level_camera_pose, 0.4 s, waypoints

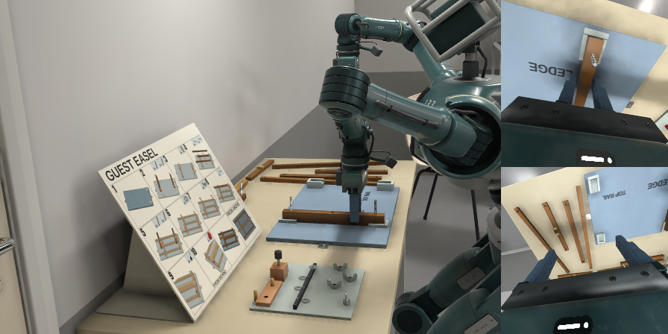R 277 269 1752, 0 100 0, -29 0 -96, 110. L 231 507 1394, 0 100 0, -31 0 -95, 30. Base. Camera 1323, -2 26 97, 100 6 0
R569567688500600500471500404110 L558627599500600500469500405030 B500500500

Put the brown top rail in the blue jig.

R568567692500600500469500405110 L558623599500600500470500405030
